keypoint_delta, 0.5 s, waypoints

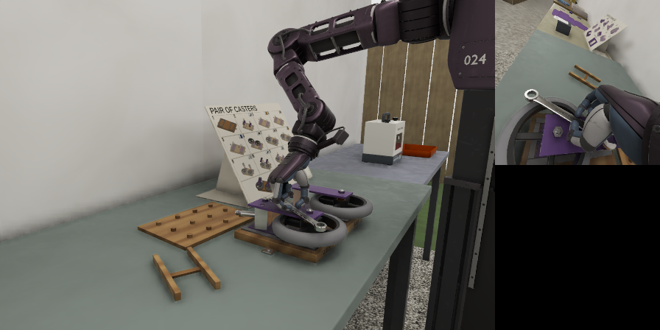R 91 227 642, 16 97 -16, -90 7 -43, 4, tips 14 26 91, 15 47 93, 6 38 53, -8 36 47, -18 36 43. Base. Camera 307, 0 21 98, 100 -1 0

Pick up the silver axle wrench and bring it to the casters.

R500505500497499497505499501t501508496i501493496m500500500r500499501l500500500 B500500500
